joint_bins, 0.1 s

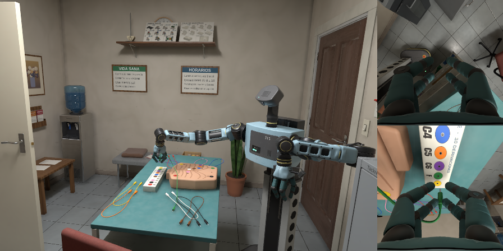R joints 56 55 -36 62 38 -109 24, 483 -587 123, -18 -36 -92, 81 -58 7, 18, tips 19 -17 131, 19 17 131, -19 11 130, -19 -11 130. L joints 131 78 -118 126 -80 100 47, 368 319 211, 0 10 -99, 100 0 0, 23, tips 19 19 131, 19 -20 131, -19 -20 131, -19 19 131. Torso joints 685. Base. Camera 1261 870 693, -56 -80 -19, -82 57 2

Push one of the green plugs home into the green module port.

127 126 126 124 127 130 124 41 128 128 128 128 128 128 128 128 128 128 128 128 128 128 128 128 128 128 128 52 128 128 128 128 128 128 128 128 128 128 128 128 128 128 128 128
